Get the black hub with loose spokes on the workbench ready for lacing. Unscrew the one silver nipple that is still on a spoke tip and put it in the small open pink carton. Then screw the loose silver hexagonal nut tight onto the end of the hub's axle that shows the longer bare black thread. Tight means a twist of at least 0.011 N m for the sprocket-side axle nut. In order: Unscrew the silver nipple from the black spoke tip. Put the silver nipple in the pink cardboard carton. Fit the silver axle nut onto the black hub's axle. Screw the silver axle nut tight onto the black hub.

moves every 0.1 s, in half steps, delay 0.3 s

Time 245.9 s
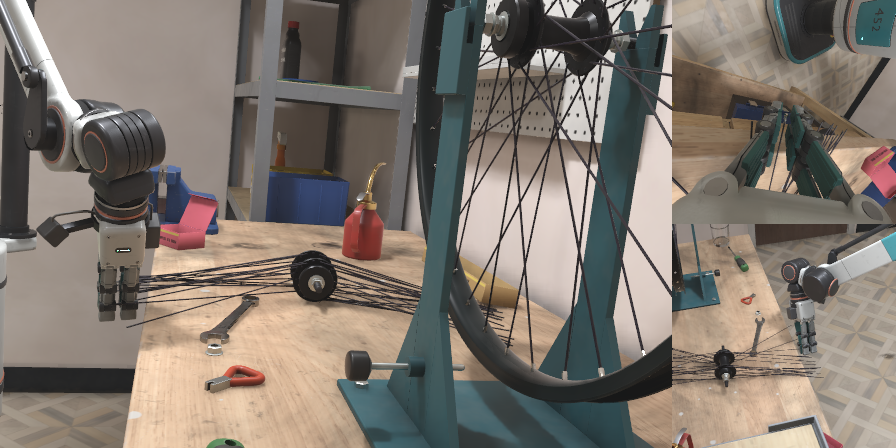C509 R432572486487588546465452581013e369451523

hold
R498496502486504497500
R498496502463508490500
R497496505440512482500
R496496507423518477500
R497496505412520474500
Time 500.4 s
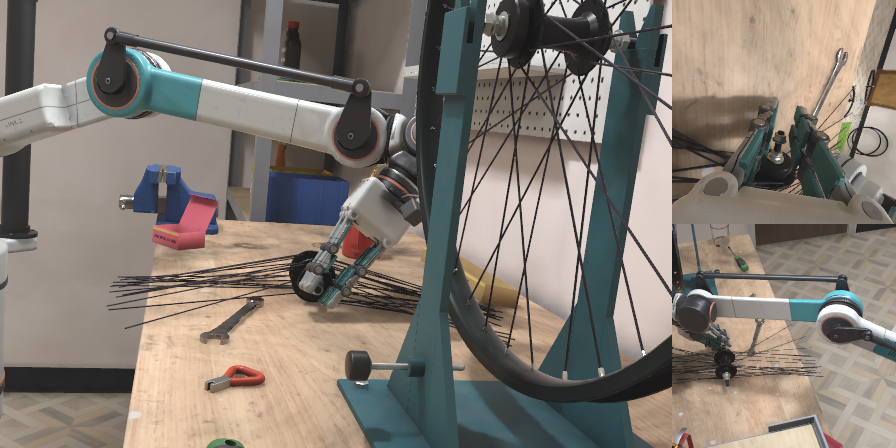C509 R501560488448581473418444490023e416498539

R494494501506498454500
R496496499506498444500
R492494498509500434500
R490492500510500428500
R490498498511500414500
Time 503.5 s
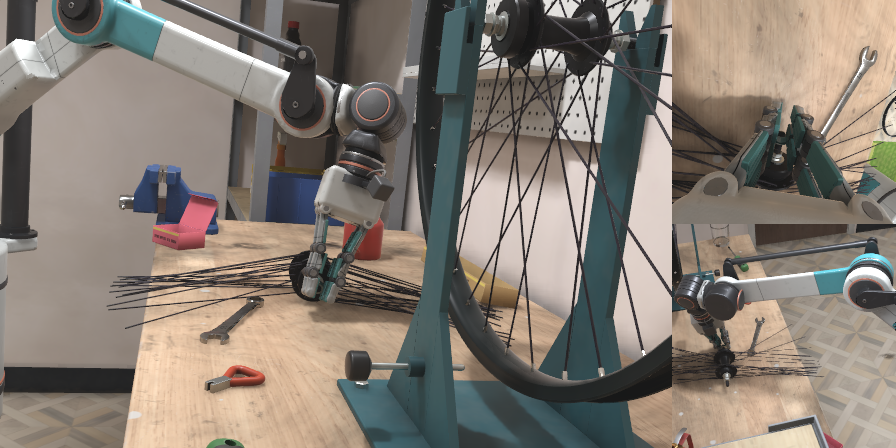C509 R500560488472593476406469488014e404475539

hold
hold
hold
R497498497503500486500
R494496499505500468500
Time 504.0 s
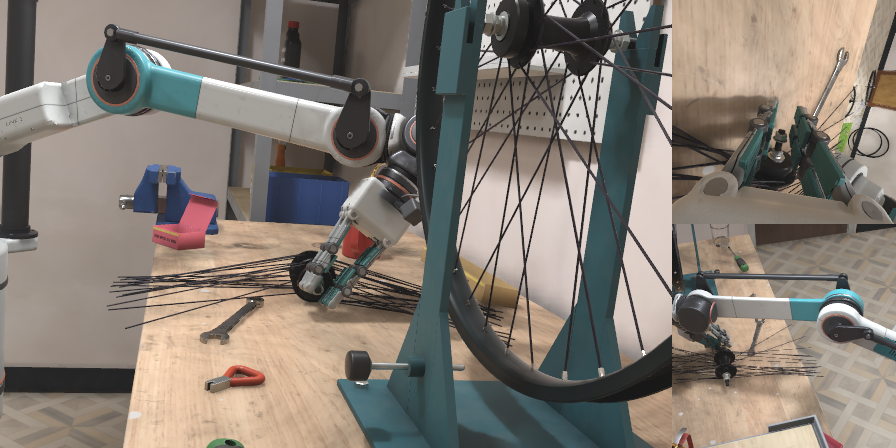C509 R501560488448581473418444490023e416496539

R492492500505500458500
R494492501504500456500
R494496499506500446500
R492496498508500436500
R490494498510500430500
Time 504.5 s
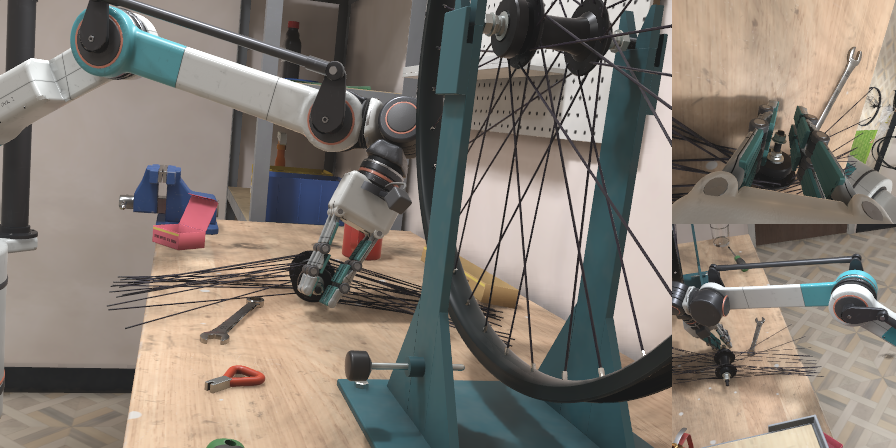C509 R500560488461589475410458489023e408480539

R492496498510498418500
R490500498514498401500
R488498499515500399500
R488498497511500408500
R494502499510500420500
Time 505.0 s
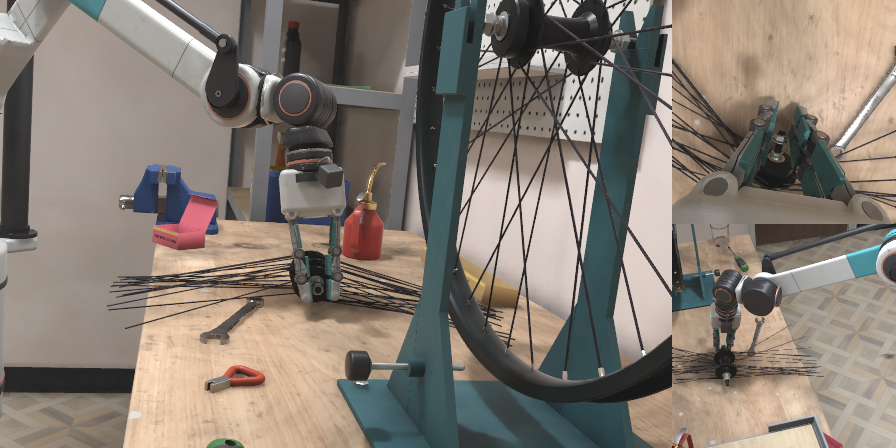C509 R499560488517597481402515488023e382452541

R495502497508500438500
R497500497505500460477
R496500499502500480500
hold
hold
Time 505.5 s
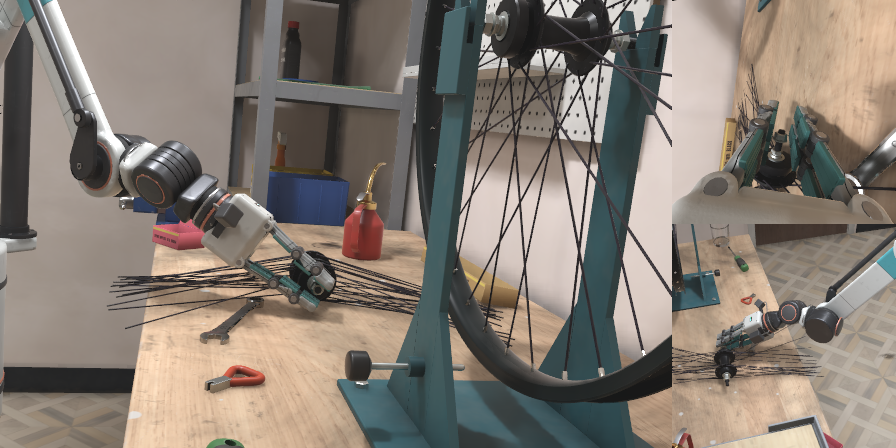C509 R497561488587549490451587494023e375450535

R500496500501500506500
R500496500497500522500
R500494500495500540500
R502494502492500564500
R503494503489500584500
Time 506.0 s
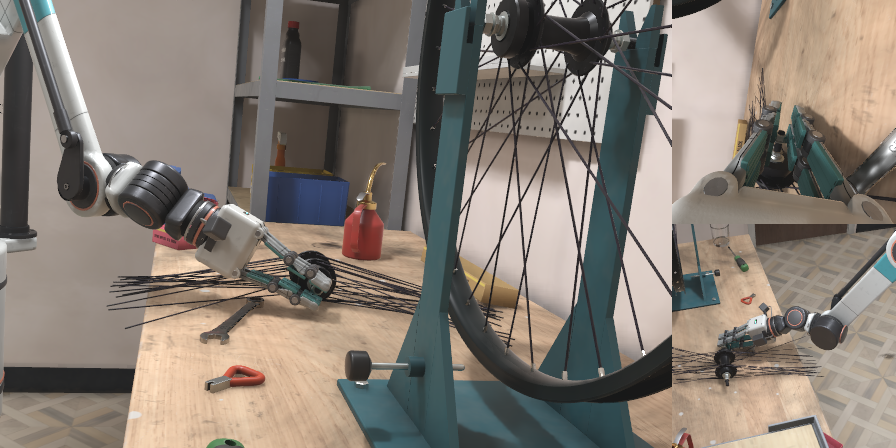C509 R497561488591541490458591495016e376451533

R506492501489500596500
R506492501488502600500
R506494501486502589500
R506496501489502577500
R504496501490502570500
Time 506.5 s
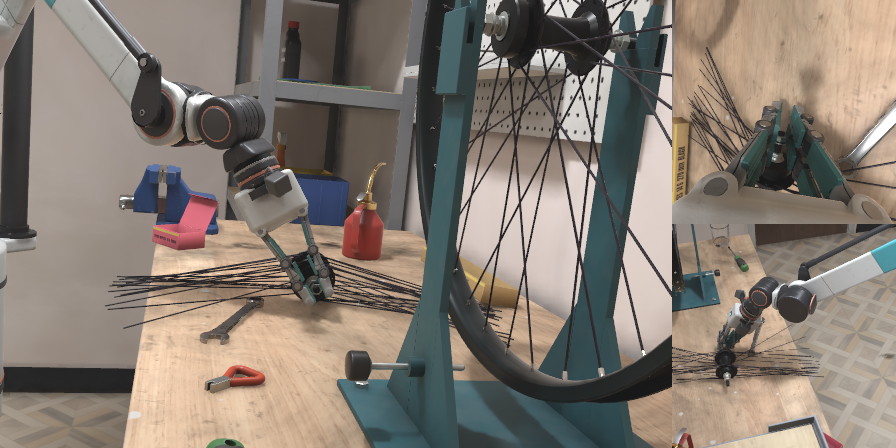C509 R498561488553584486415552489014e376448541

R504498501492502562500
R503498503494502554500
R502500502496500546500
R500500500496500536500
R500500500497500522510
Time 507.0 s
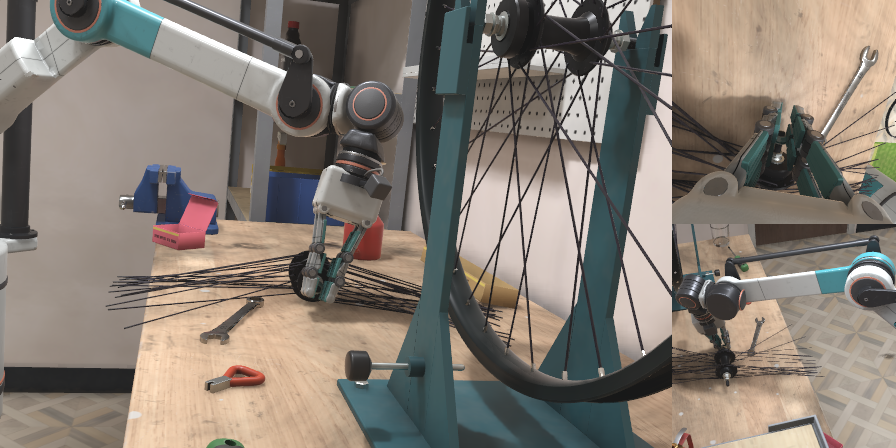C509 R500560488474593476405470488014e403474540

R498500502500500510509
hold
hold
hold
hold
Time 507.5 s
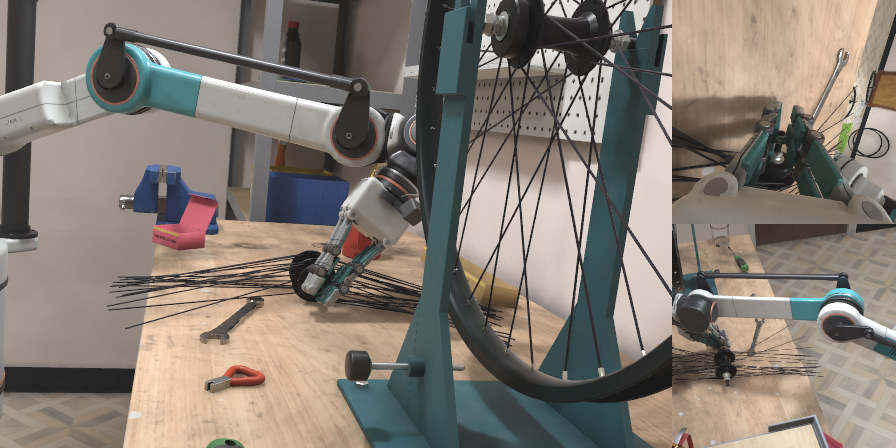C509 R501560488448581473418444490018e416496539

hold
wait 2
R497494497501500480500
R495494497503500462500
R490490500506500456500
R494492501507500452500
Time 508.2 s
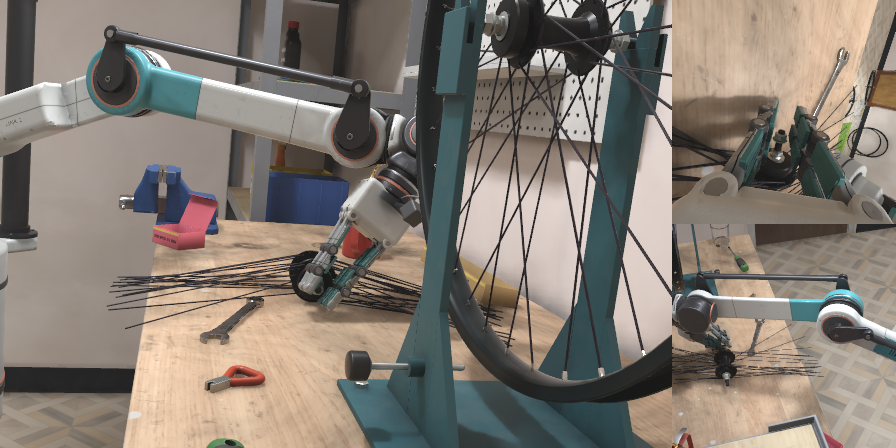C509 R501561488450582473417446490023e416497539

R494496499506500444500
R492496498509500434500
R490494500510500428500
R490496498512500412500
R490500498513498396500
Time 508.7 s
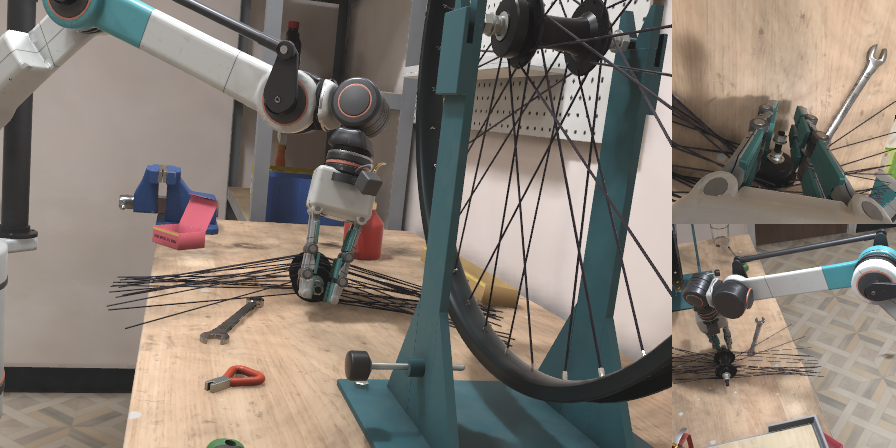C509 R499560488493597477401490488023e397466540

R488498497512498400500
R490500498510500410500
R494502499509500424500
R495500497506500446500
R496500499505500468477
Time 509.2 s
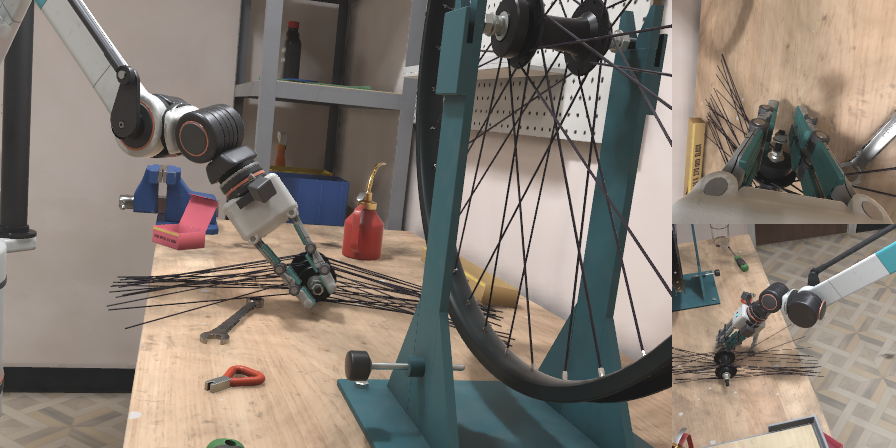C509 R497560488570570487429570491023e372446540

R498500500503500486500
R498498500
hold
hold
hold
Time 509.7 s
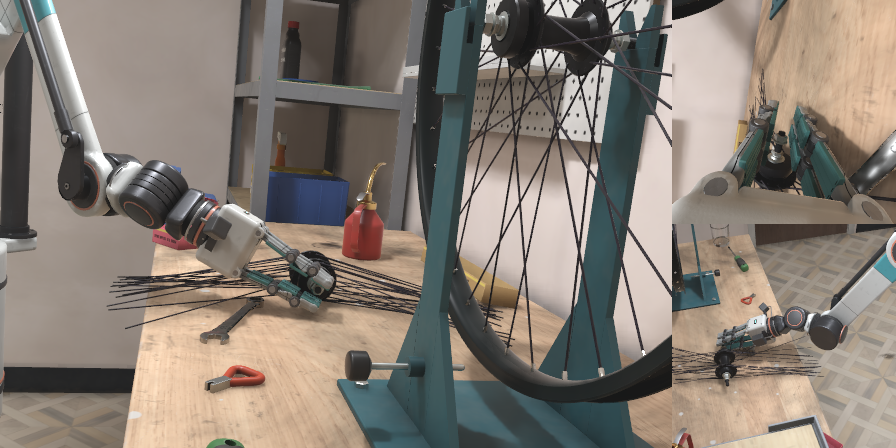C509 R497561487591541489458591495023e377451533

R498496502498500508500
R498494502496500526500
R500492502495498548500
R502492502492500570500
R504492501488500588500
R506492501486502597500
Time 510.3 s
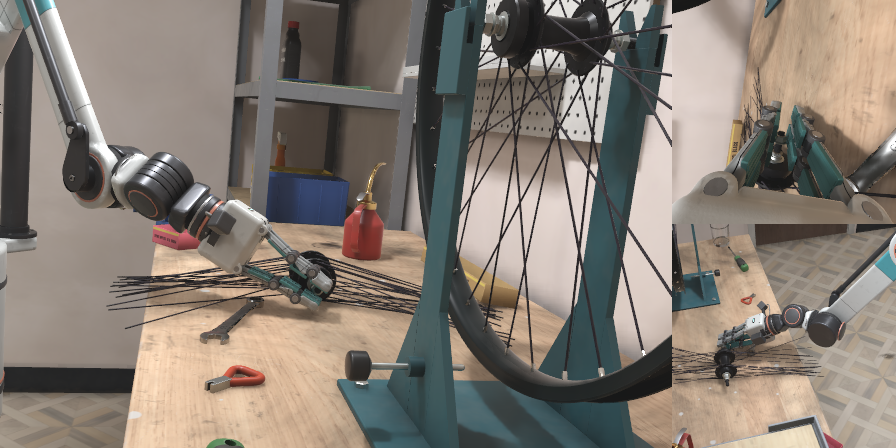C509 R497561487588546489453588494016e375449535

R506492501486502597500
R506492501489502586500
R504494499491502576500
R502496500490502570500
R502496500490502561500
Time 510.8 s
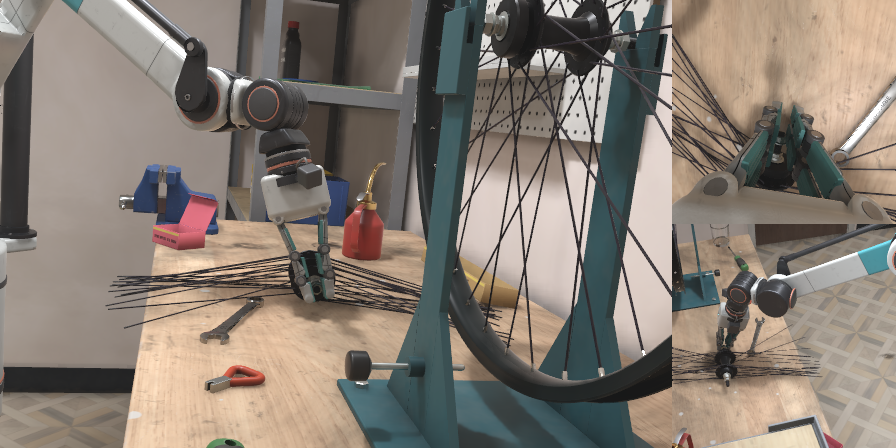C509 R498560488531593483405530488014e383452541

R502498500492502554500
R502498500494502544500
R500498500497502532510
R498498500498502518509
hold
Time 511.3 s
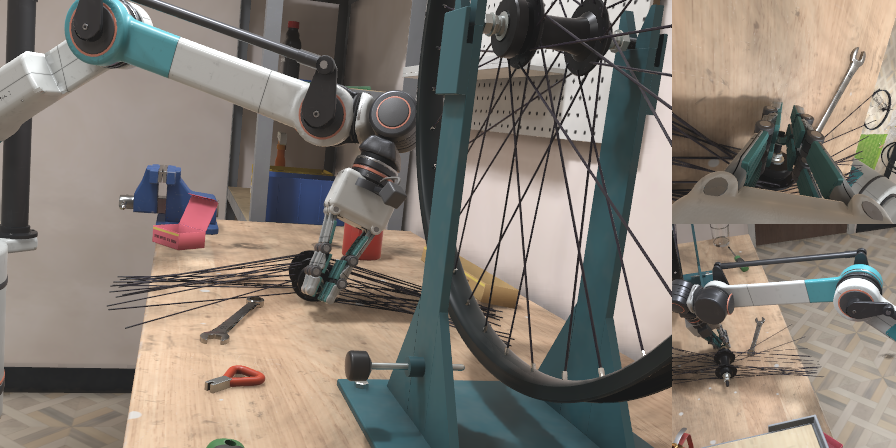C509 R500560488462589474410458489014e409482539

hold
hold
R496496499501500486500
R494496499504498466500
R490494500506500456500
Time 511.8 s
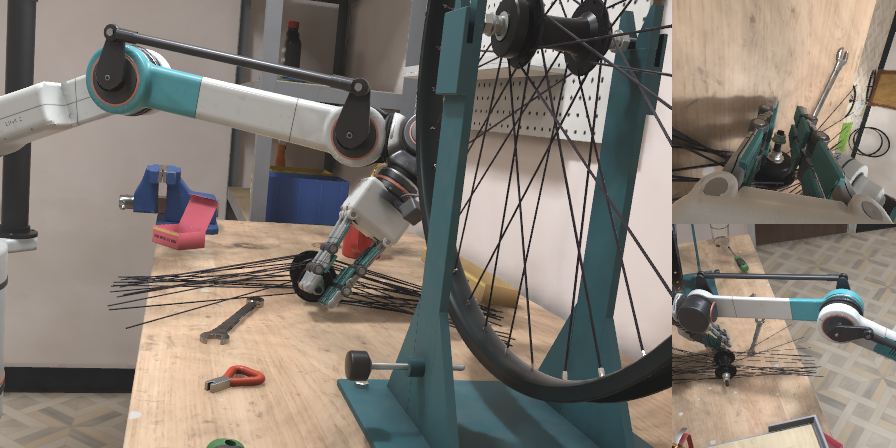C509 R501560488448581473417444491023e416496539

R492492500506500454500
R496494499508500446500
R494496499508500436500
R490494498508500430500
R490496498511498416500
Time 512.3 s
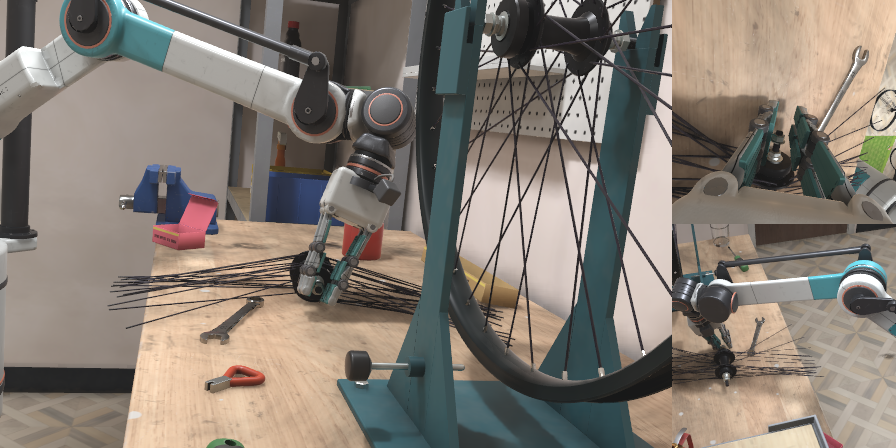C509 R500560488474593475405471489023e403473540

R490500498512498400500
R488500497513500398500
R490500500512500409500
R494500499510500420500
R495500497507500440500
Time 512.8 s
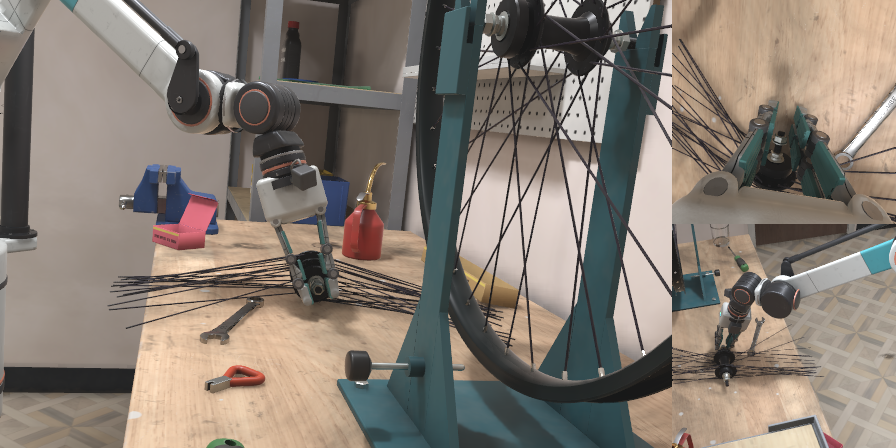C509 R498560488545588484411544489023e376448541

R495500497504500462477
hold
R500498502501498496500
R500498502
R498498502500500500500
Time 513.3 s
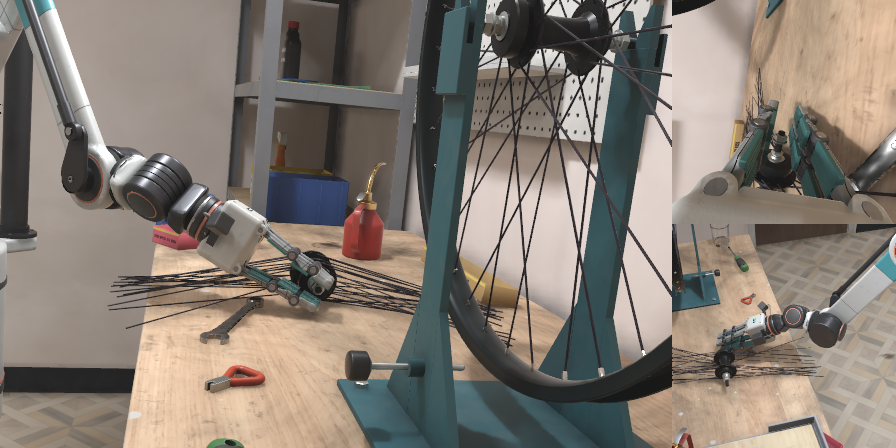C509 R497561488589545489454589495023e376451533

hold
R498496502499500506500
R500496500497500522500
R502494502494498544500
R502494502493500566500
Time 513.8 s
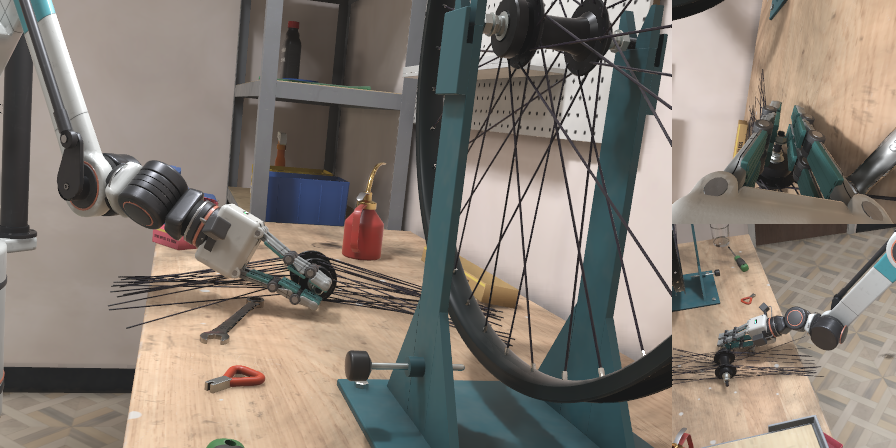C509 R497561487591541489458591495016e377451533

R502492500489502584500
R506492501488500598500
R506494501488502600500
R506494501488502588500
R506496501489502577500
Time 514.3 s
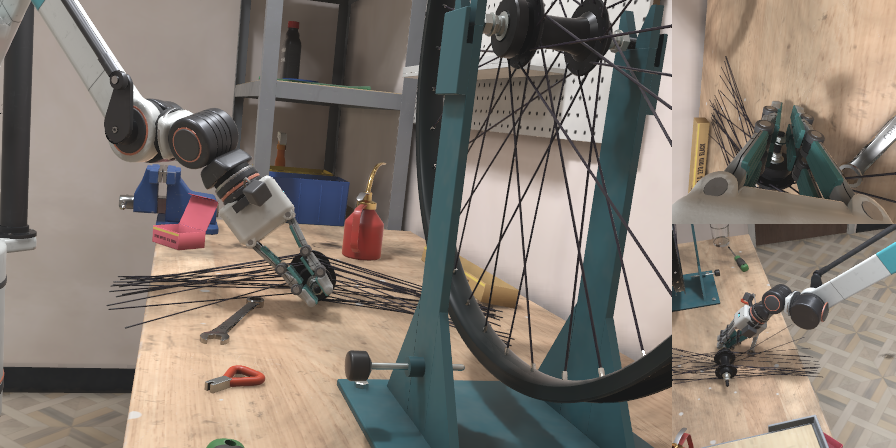C509 R498560488560579487420559490014e373446540

R504498501490502570500
R502498500490502561500
R502498500492502554500
R502500500494500546500
R500500500496500536510
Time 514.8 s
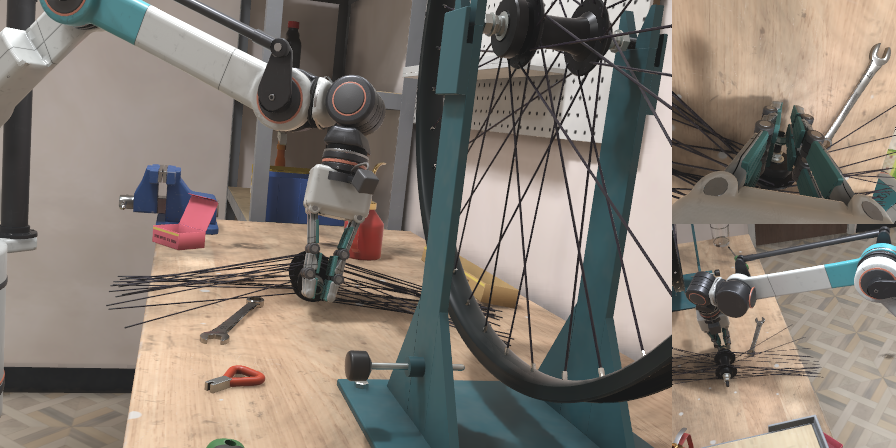C509 R500560488483596477403480488014e399468540

R498498500497502522509
hold
hold
hold
hold
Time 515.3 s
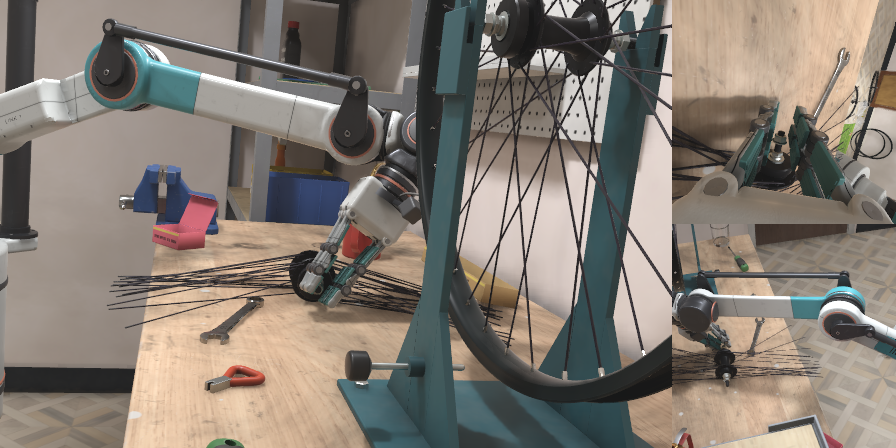C509 R501560488449581473417445490024e416496539

R498498500502498480500
R496496501506498462500
R489492504508500457500
R493494503507500452500
R494496501507500442500
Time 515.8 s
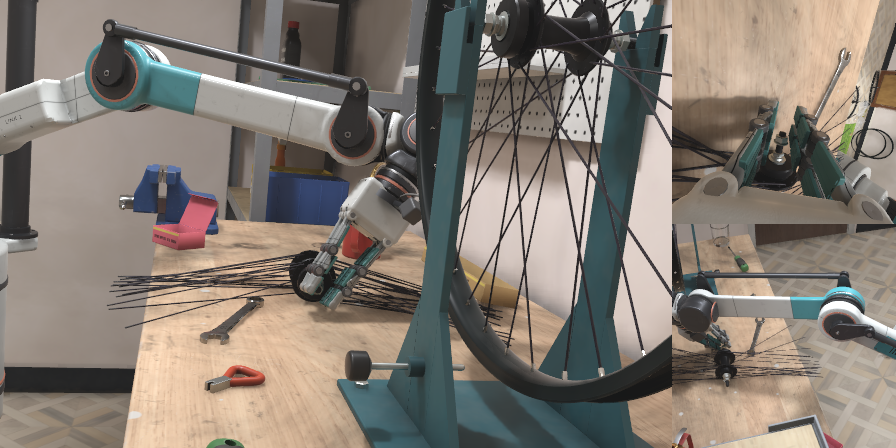C509 R501561488453584473415449490023e414491539

R492496498509500432500
R490494498510500426500
R490498498512500410500
R490500498513498396500
R488498497512500400500
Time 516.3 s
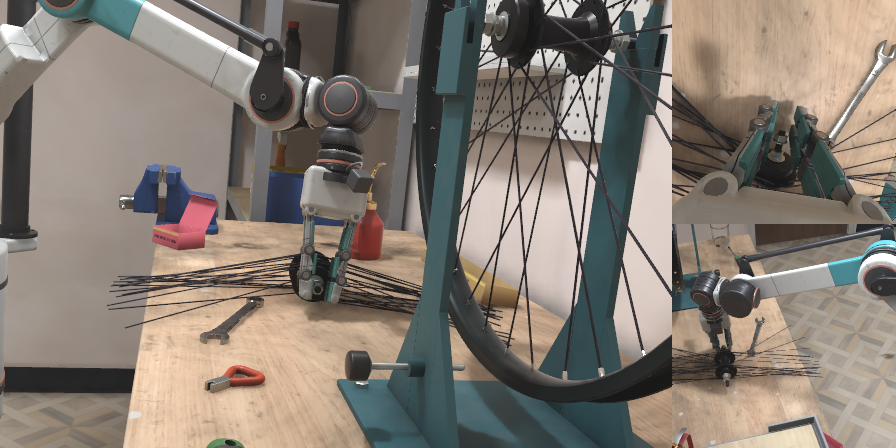C509 R499560489501598479401498488023e391460541

R490500498512500409500
R494502499510500426500
R495500497508502448477
R496500499503500470500
hold
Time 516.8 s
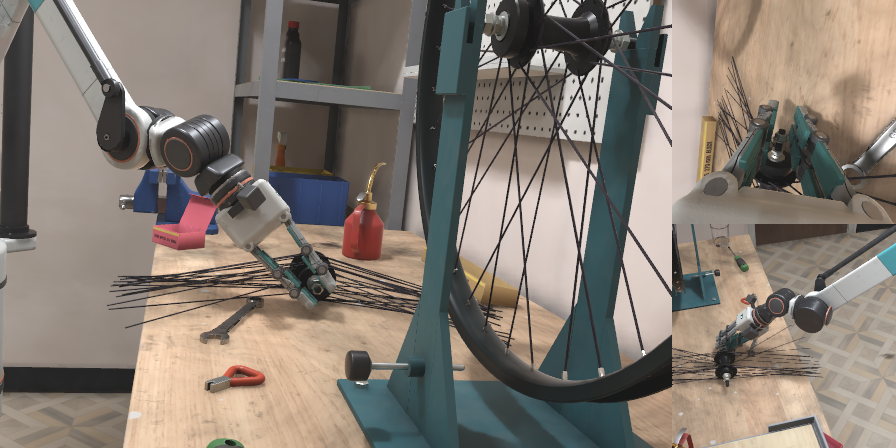C509 R497561489577563489436577492023e373447538

hold
hold
R498496500499500512500
R498494500497500530500
R502494500494500552500
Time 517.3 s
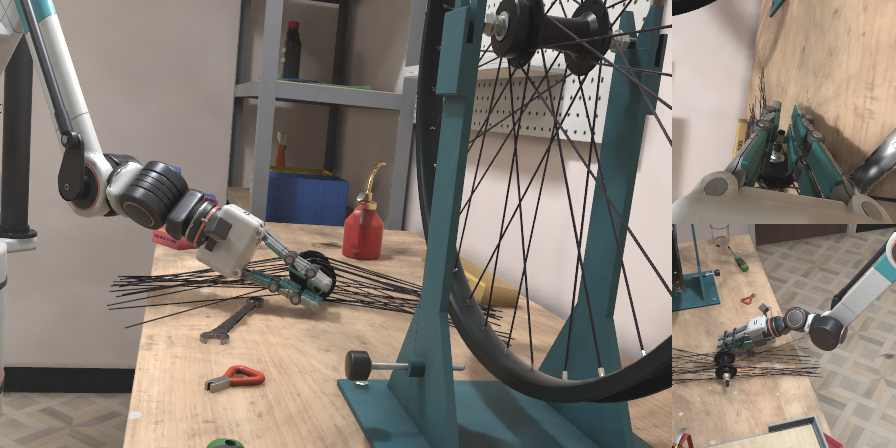C509 R497561488591541490458591495016e377452533

R504494501491500574500
R504494501488500590500
R506492501486500599500
R506492501487502595500
R508494502487502583500
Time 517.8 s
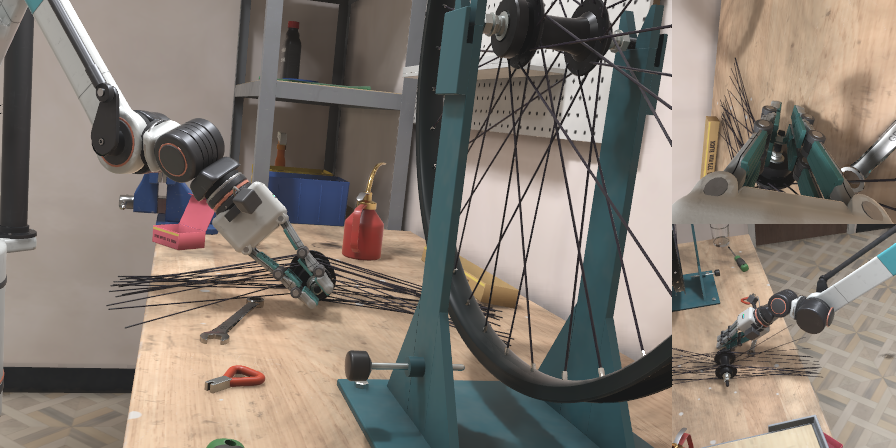C509 R498561488568573489426567491015e372446539

R506496501490500574500
R504498501491500566500
R502498500493502558500
R502500502494502552500
R502500502495500542500
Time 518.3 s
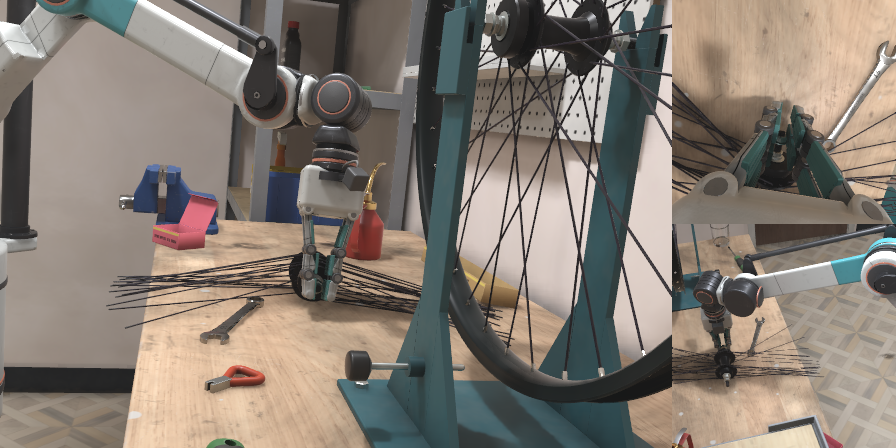C509 R499560488497598479401494487014e396464540

R502500502497500530510
R500500502499500514509
hold
hold
R496500499500500498500
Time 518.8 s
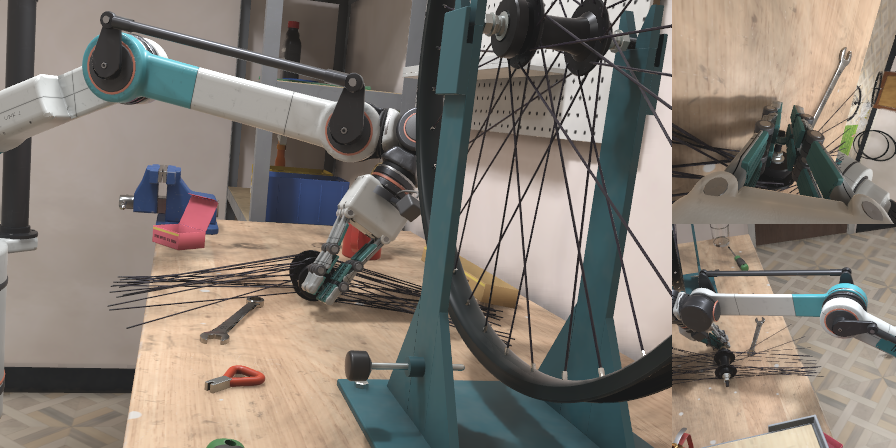C509 R501560489450582473417446490014e415494539

R497498497504500482500
R494496499506500464500
R492494500506500456500
R494494501507500452500
R494494499506500444500
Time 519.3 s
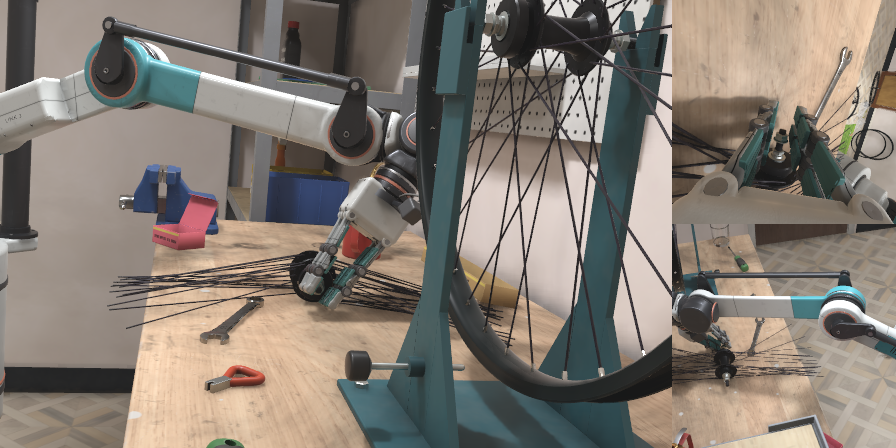C509 R501561489453584473415449489023e414491539

R492496498509500434500
R490494498510500428500
R490498498512500412500
R490500498513500396500
R488498497515500399500
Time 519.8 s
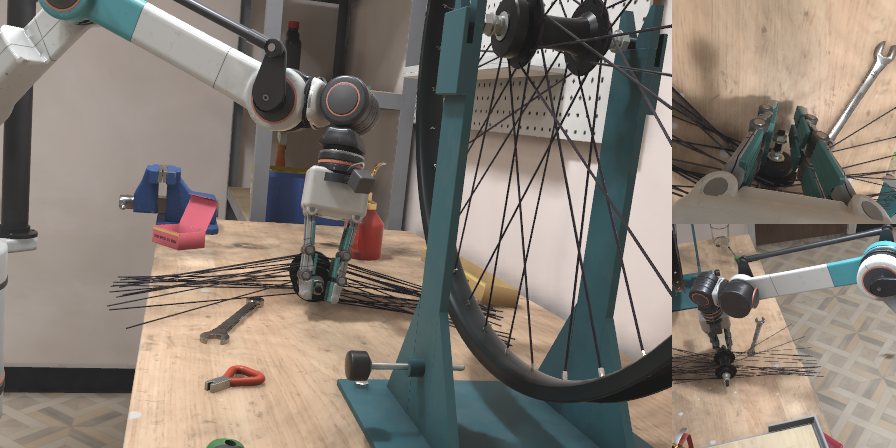C509 R499560489499598479401497488023e392460541

R492498498512500409500
R495500497509500424500
R495500497506500444500
R496500499505500468477
R496500499503500488500
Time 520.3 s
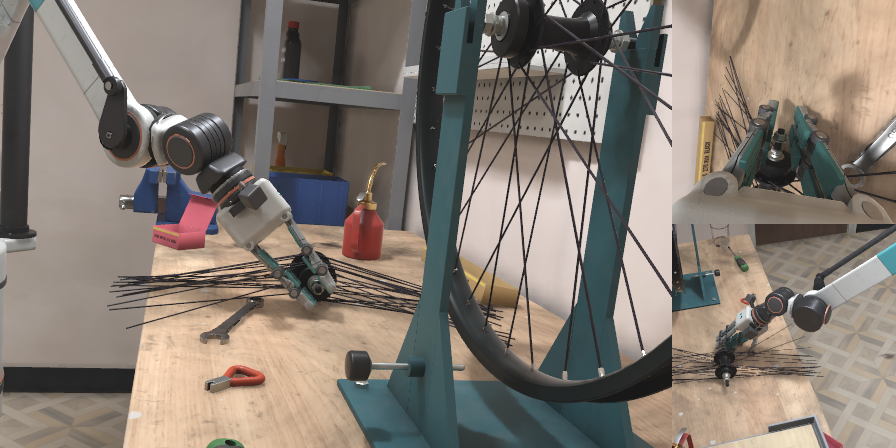C509 R498561489576564489435575492023e373447538

hold
R498498502500500500500
R500496502498500510500
R500496500496500528500
R502494500494500552500
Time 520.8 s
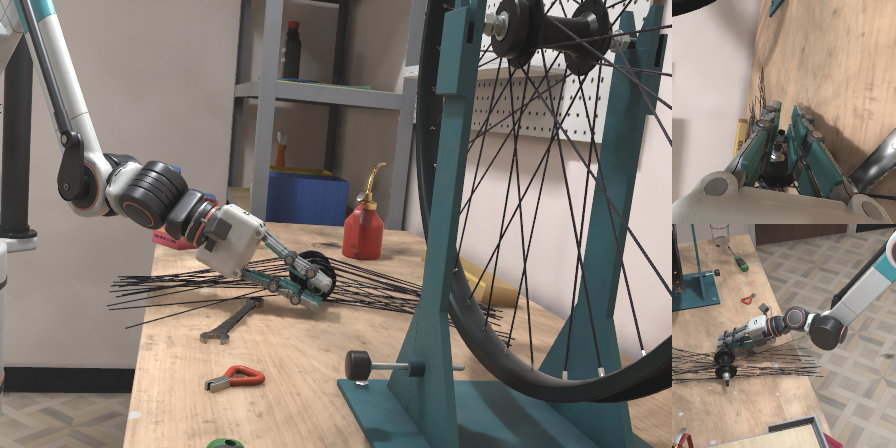C509 R497561488591541490458591495016e377452532

R502494502491500574500
R504492501488500588500
R506492501488500598500
R506492501486502597500
R506494501487502585500
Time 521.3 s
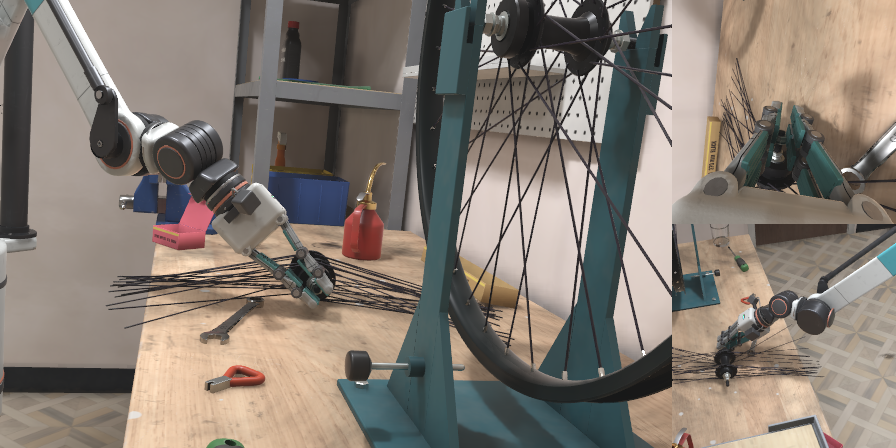C509 R498561488575566489433574492014e372446539

R504496501489502575500
R504496501491502568500
R504496501491502557500
R502498500492500552500
R500498500494500544500
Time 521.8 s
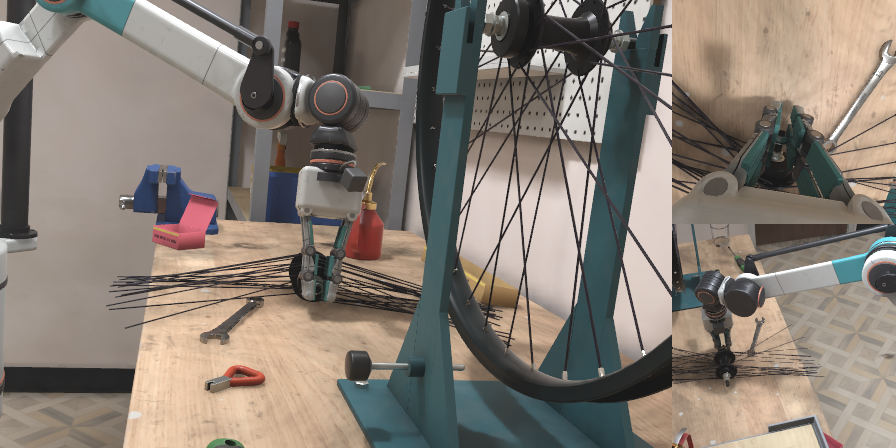C509 R499560489499598479401496487014e395464540

R500498500497502532510
R498498502498502516509
R496498501499500506500
hold
hold
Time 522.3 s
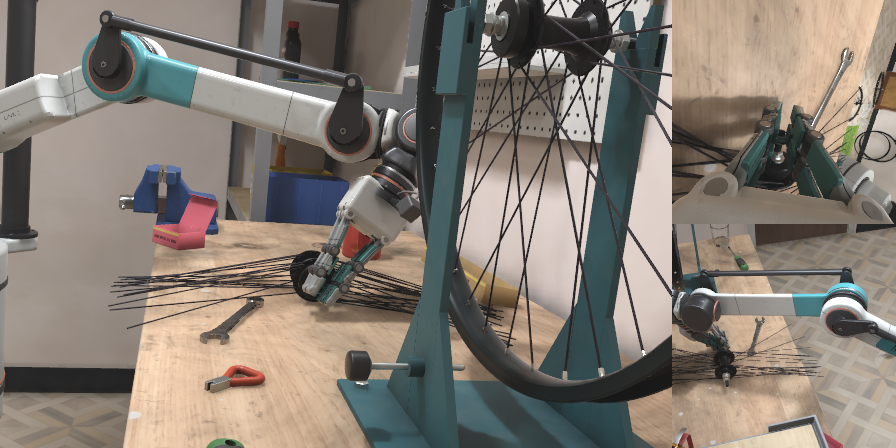C509 R501560489450583473416446489014e415494539

hold
R498496498502500480500
R497494497507502461500
R492490498506502454500
R494492499507500452500
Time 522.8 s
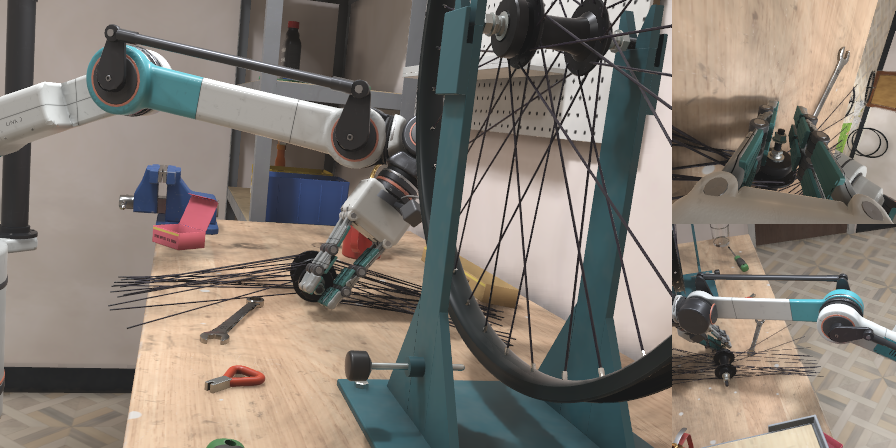C509 R501561489448581472418444490023e416496539

R496494501507500442500
R492496498509500434500
R490494498510500430500
R490498498511500414500
R490500498513500398500
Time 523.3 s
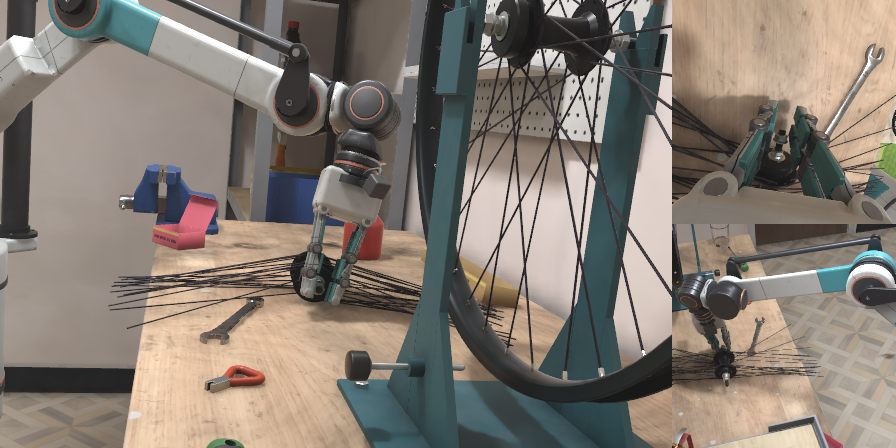C509 R500560489488597478402485488023e397466540

R488498497513500398500
R490500498511500408500
R492500498509502424500
R495500497506502446500
R496500499505500468477
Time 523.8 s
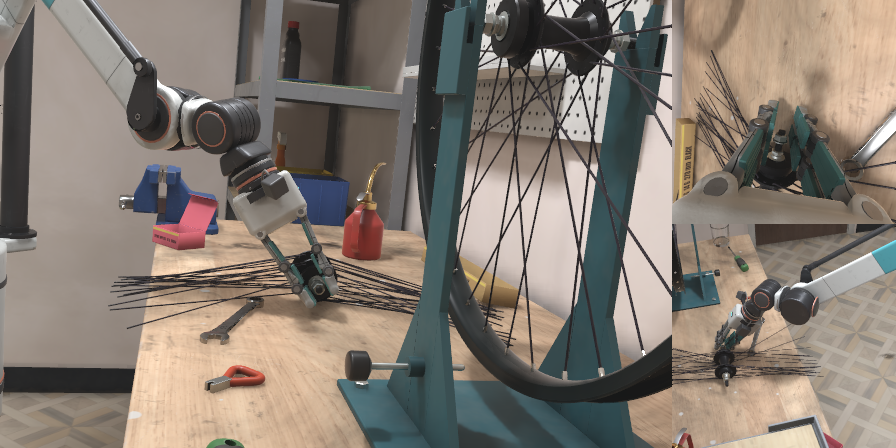C509 R498561488564576487423564491023e373447540

hold
hold
hold
hold
hold
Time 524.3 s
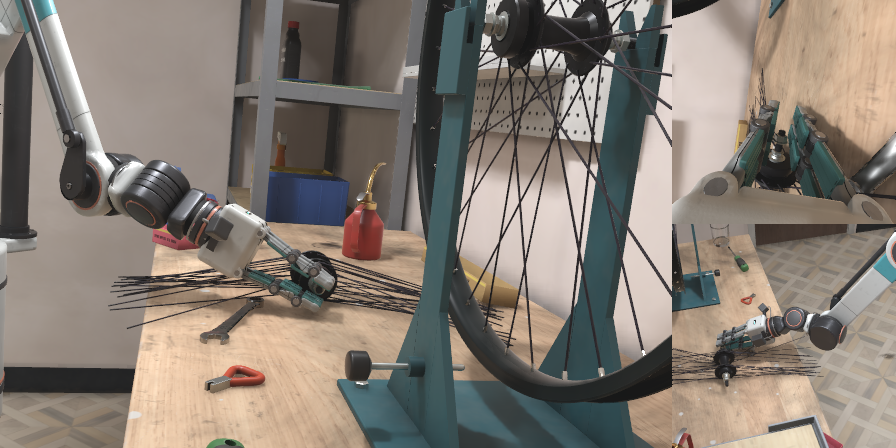C509 R497561488590541490458591496016e377451533

R498496502498500510500
R498494500496498528500
R500492502495498550500
R502492502492500572500
R504492501488500588500
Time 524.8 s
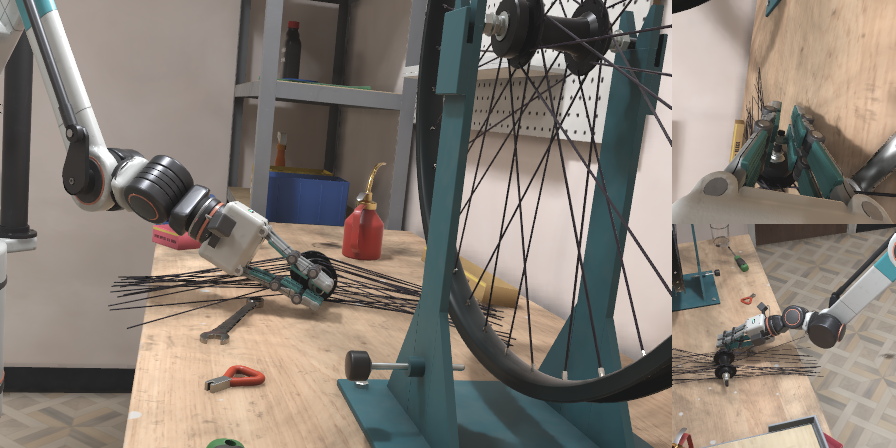C509 R497561488589545490455589495016e376451534

R506492499488500598500
R506492499487502595500
R506494501487502583500
R504494501490502574500
R502496500491500566500
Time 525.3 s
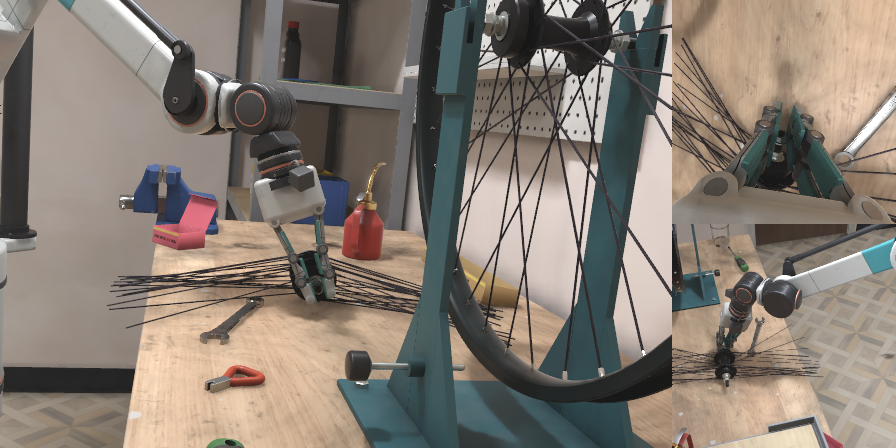C509 R499560488529594484405528488014e378449541

R502498500493500558500
R502498500494502554500
R502498500494502544500
R500498500497500532510
R498498502498500518509
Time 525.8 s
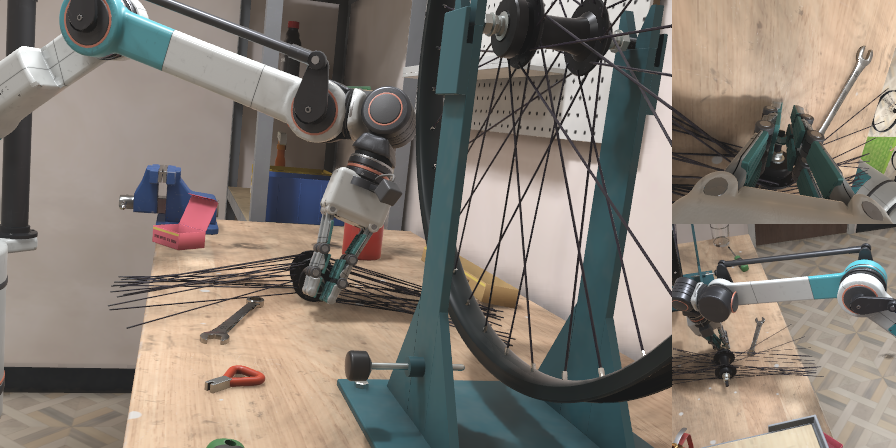C509 R500560488471593476406468488014e405476540

hold
R496498499500500502500
R497498497500500500500
R498498498501500486500
R494496499503500468500
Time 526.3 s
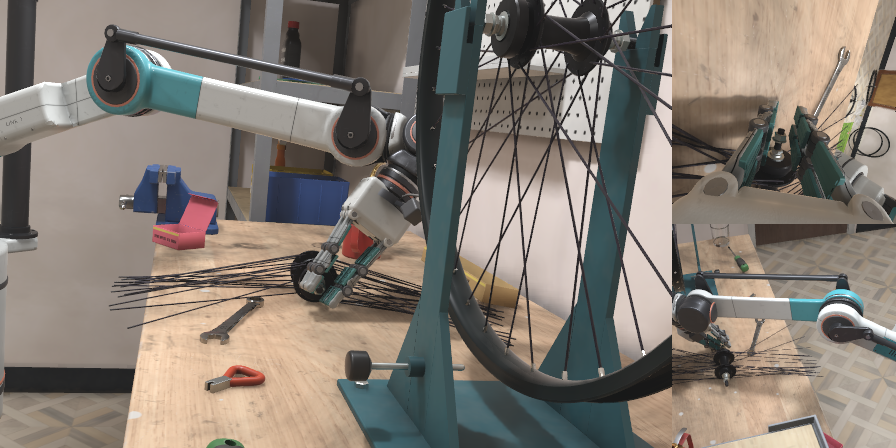C509 R501560489449582473417445490024e416496539

R490492500505500458500
R492492500506500456500
R496496501508500448500
R494496499508500438500
R490494498509502432500
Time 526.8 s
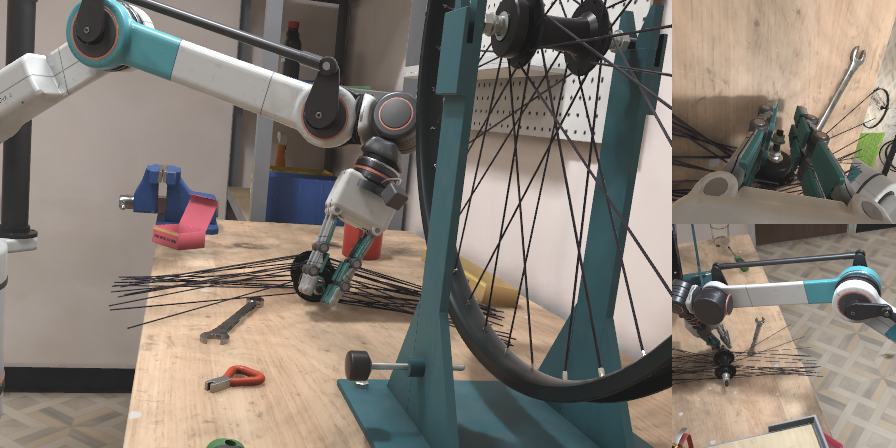C509 R500560488469592475407466489023e408480539

R490496500512500421500
R490500498512500402500
R488498497513500398500
R490498498511500404500
R495502497511500416500
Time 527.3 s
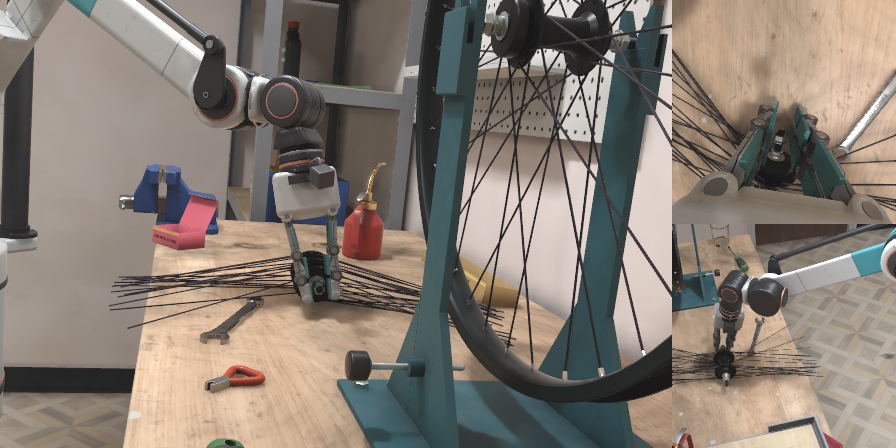C509 R499560489523596483403522489023e383452541

R495502497508500438500
R495500497505500460477
R496498499502500480500
R498498502
hold
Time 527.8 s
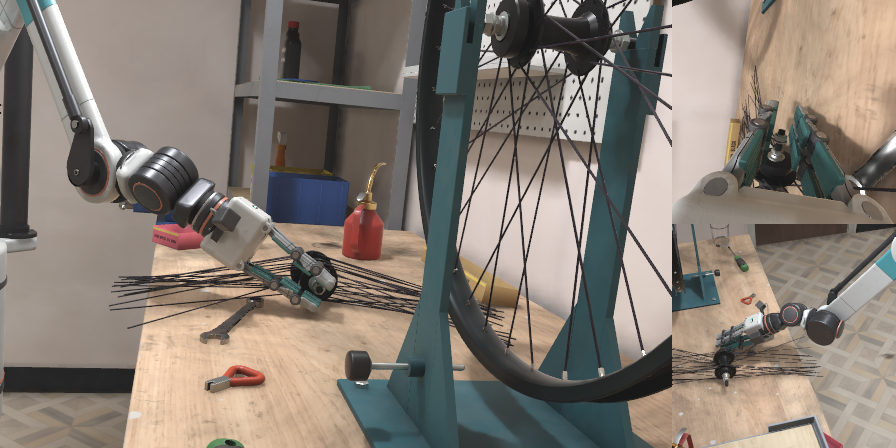C509 R497561488588546490453588495023e375449535

hold
hold
R500498502499500504500
R500496502498500520500
R500494502495498542500
R502494502492498564500
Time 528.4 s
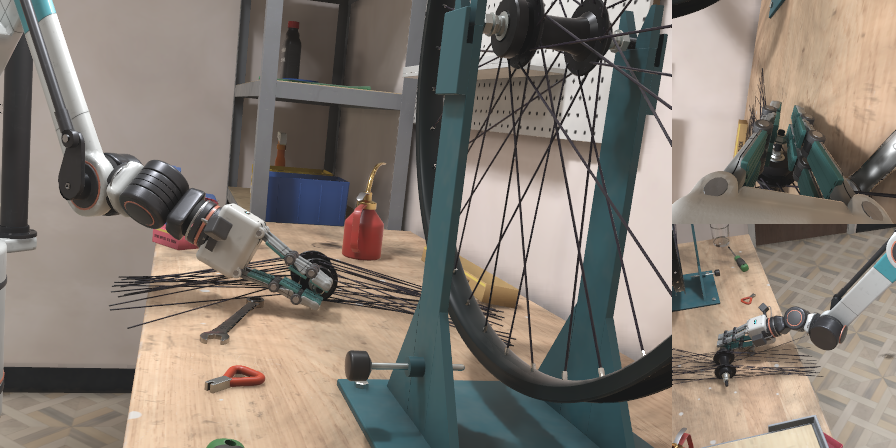C509 R497561488590541490458591496016e377451533

R504494501490500582500
R506494501488502598500
R506494501486502599500
R506494501486502587500
R504496501489502575500
